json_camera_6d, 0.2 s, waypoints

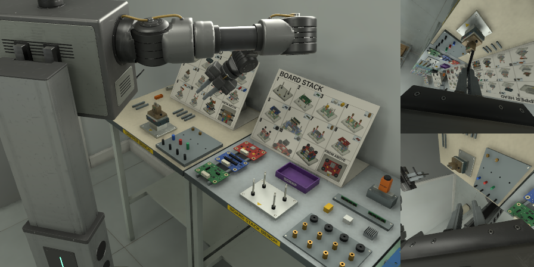R 9 -145 1449, -68 51 54, 70 68 24, 22. L -267 -224 1605, 70 68 23, 24 -52 82, 5. Base. Camera 1774, -1 -84 -54
{"right": {"position": [0.009, -0.145, 1.449], "rotation": [0.244, -0.532, 0.811, 0.695, 0.679, 0.236], "gripper": 0.022}, "left": {"position": [-0.267, -0.224, 1.605], "rotation": [-0.676, 0.512, 0.529, 0.241, -0.525, 0.816], "gripper": 0.005}, "base": [0.000, 0.000, 0.000]}

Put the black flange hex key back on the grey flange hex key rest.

{"right": {"position": [0.009, -0.146, 1.449], "rotation": [0.245, -0.531, 0.811, 0.697, 0.678, 0.232], "gripper": 0.022}, "left": {"position": [-0.267, -0.224, 1.605], "rotation": [-0.679, 0.509, 0.530, 0.242, -0.527, 0.815], "gripper": 0.000}, "base": [0.000, 0.000, -0.084]}
